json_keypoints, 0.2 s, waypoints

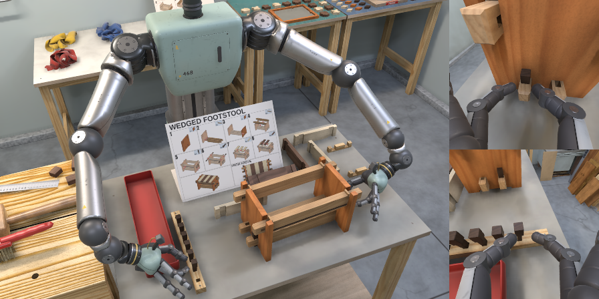R 638 -238 936, 13 83 -54, 99 -11 7, 21, tips 0 -20 145, 23 103 129, 0 19 147, -23 102 129. L 579 379 922, 17 -91 -38, -99 -15 -8, 23, tips 0 21 145, 23 -102 129, 0 -20 146, -23 -102 129. Base. Camera 1364 -324 1995, -72 23 -65, 33 94 -3
{"right": {"points": [622.5, -338.0, 1000.9, 617.4, -235.7, 934.9, 658.4, -240.2, 937.8], "thumb": [0.0, -20.1, 145.1], "index": [23.0, 102.8, 128.8], "middle": [0.0, 19.0, 146.5], "ring": [-23.0, 102.3, 129.2]}, "left": {"points": [558.3, 488.6, 967.3, 557.9, 376.0, 920.6, 599.9, 382.6, 923.9], "thumb": [0.0, 20.7, 144.8], "index": [23.0, -102.2, 129.3], "middle": [0.0, -19.7, 146.4], "ring": [-23.0, -102.3, 129.1]}, "base": [0.0, 0.0, 0.000]}

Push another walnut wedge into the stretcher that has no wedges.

{"right": {"points": [618.1, -328.5, 994.7, 613.7, -227.0, 927.5, 655.3, -231.9, 930.6], "thumb": [0.0, -20.0, 145.2], "index": [23.0, 103.3, 128.3], "middle": [0.0, 18.8, 146.4], "ring": [-23.0, 102.6, 128.9]}, "left": {"points": [558.2, 488.6, 967.2, 557.9, 376.1, 920.5, 599.8, 382.6, 923.8], "thumb": [0.0, 20.3, 144.2], "index": [23.0, -102.5, 129.0], "middle": [0.0, -20.4, 146.2], "ring": [-23.0, -102.3, 129.0]}, "base": [0.1, 0.1, 0.000]}
